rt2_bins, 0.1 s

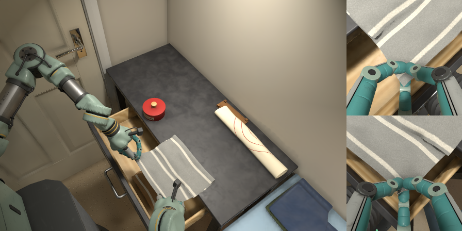R 490 -124 866, 29 41 -87, 23 -91 -35, 0, tips 0 -9 145, 6 2 144, -8 4 145. L 487 101 866, 30 -39 -87, -22 -92 34, 0, tips 0 8 145, 7 0 143, -8 -3 145. Base. Camera 336 -356 1732, 34 50 -80, 84 -55 2

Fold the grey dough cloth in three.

0 130 128 132 132 134 122 237 128 128 128 128 128 128 128 128 128 129 128 132 124 134 134 240 128 128 128 128 128 128 128 128 128 128 128 128
